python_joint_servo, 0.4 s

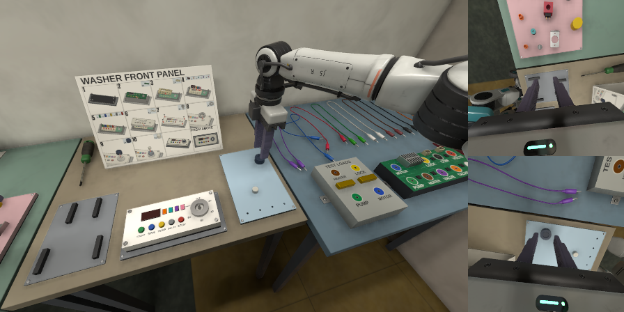R joints 98 9 -102 57 -78 86 -61, 574 -64 62, 0 0 -100, -95 -31 0, 41. L joints 130 98 -106 117 -83 113 -50, 300 468 147, 0 0 -100, 95 31 0, 38. Torso joints 277. Base. Camera 151 3 449, 71 3 -70, 4 -100 0
right.servo_j([1.709, 0.156, -1.776, 1.001, -1.355, 1.493, -1.068])
right.gripper.move(0.041)
left.servo_j([2.272, 1.703, -1.847, 2.045, -1.451, 1.979, -0.873])
left.gripper.move(0.038)
torso.move(0.277)
base.move(0.000, 0.000, 0.000)

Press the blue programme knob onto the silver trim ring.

right.servo_j([1.684, 0.155, -1.785, 1.004, -1.368, 1.467, -1.064])
